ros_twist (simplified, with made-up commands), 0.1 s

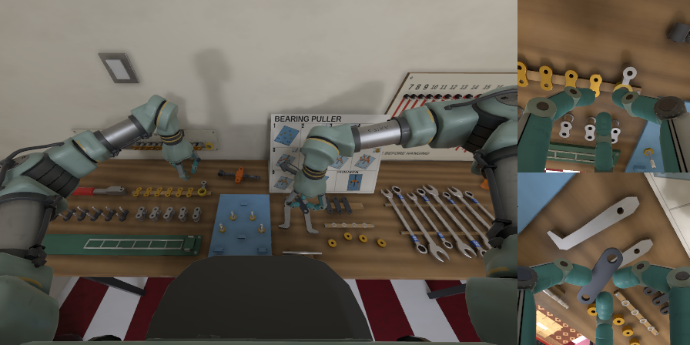R 437 -144 86, 0 0 -100, 36 -93 0, 23, tips 0 -22 133, 15 10 132, -16 10 132. L 560 264 100, 0 0 -100, 64 -77 0, 22, tips 0 19 146, 17 -10 147, -16 -9 146. Base. Head 0 46. Camera 122 0 567, 69 0 -73, 0 -100 0

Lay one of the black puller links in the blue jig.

right_twist: {linear: {x: -0.054, y: 0.277, z: -0.018}, angular: {x: -0.02, y: 0.01, z: 0.46}}
right_gripper: {position: 0.008}
right_thumb: {thumb_x: 0.000, thumb_y: 0.000, thumb_z: 0.000}
right_index: {index_x: 0.000, index_y: 0.000, index_z: 0.000}
right_middle: {middle_x: 0.000, middle_y: 0.000, middle_z: 0.000}
left_twist: {linear: {x: 0.001, y: 0.004, z: -0.002}, angular: {x: 0.00, y: 0.00, z: 0.00}}
left_gripper: {position: 0.022}
left_thumb: {thumb_x: 0.000, thumb_y: 0.000, thumb_z: 0.000}
left_index: {index_x: 0.000, index_y: 0.000, index_z: 0.000}
left_middle: {middle_x: 0.000, middle_y: 0.000, middle_z: 0.000}
cmd_vel: {linear: {x: 0.000, y: 0.000}, angular: {z: 0.00}}
head: {pan: 0.00, tilt: 0.00}
